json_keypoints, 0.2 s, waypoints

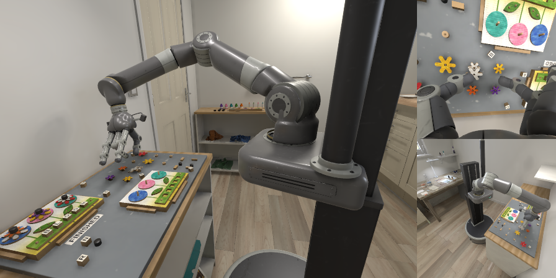R 626 166 103, -24 8 -97, -39 90 17, 48, tips 0 -37 162, 30 124 157, 0 34 160, -30 124 157. Base. Camera -38 593 401, 52 -79 -32, -84 -54 -5
{"arm": {"points": [654.0, 156.9, 219.2, 639.0, 135.5, 97.3, 612.0, 197.1, 108.8], "thumb": [0.0, -37.5, 162.3], "index": [30.3, 124.2, 157.0], "middle": [0.0, 34.1, 160.1], "ring": [-30.3, 124.1, 157.0]}, "base": [0.0, 0.0, 0.000]}

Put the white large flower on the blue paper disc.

{"arm": {"points": [673.2, 158.9, 210.8, 663.5, 132.7, 89.1, 617.5, 182.7, 101.7], "thumb": [0.0, -38.4, 161.1], "index": [30.3, 124.5, 156.8], "middle": [0.0, 33.9, 160.0], "ring": [-30.3, 124.4, 156.7]}}
